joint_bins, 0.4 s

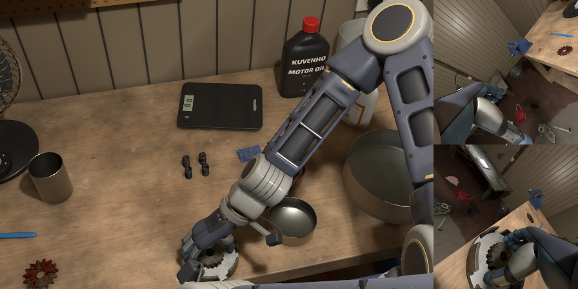R joints 105 70 52 134 36 -18 -123, 473 -381 22, 0 0 -100, 99 11 0, 65, tips 13 1 104, 17 78 105, 3 78 105, -11 79 102. L joints -35 16 -1 118 -55 24 81, 630 -101 274, 0 0 -100, -100 0 0, 81, tips 13 10 103, 18 -89 104, 3 -89 105, -11 -90 102. Torso joints 661. Camera 557 51 857, -14 -64 -75, -98 21 0

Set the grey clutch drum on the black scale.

128 128 128 128 128 128 128 159 128 135 128 128 122 128 128 121 128 128 121 128 128 128 128 128 128 128 128 255 128 128 128 128 128 128 128 128 128 128 128 128 128
